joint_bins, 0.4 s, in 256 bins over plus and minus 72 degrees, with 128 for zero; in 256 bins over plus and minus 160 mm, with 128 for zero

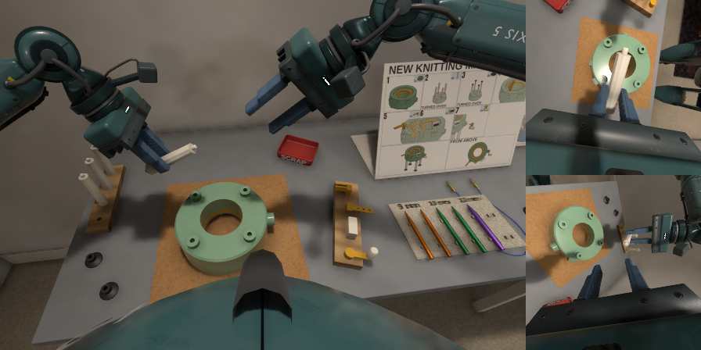R joints 96 41 -87 106 -62 53 -124, 438 -3 311, 1 73 -69, -5 69 73, 42. L joints 61 53 -52 109 -85 90 144, 432 181 219, -2 -43 -90, -100 -4 4, 20. Torso joints 409. Base. Head 0 49. Camera 107 0 551, 66 0 -75, 0 -100 0

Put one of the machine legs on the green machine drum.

128 128 128 128 128 128 128 97 129 110 128 127 127 116 137 25 128 128 128 128 128 128
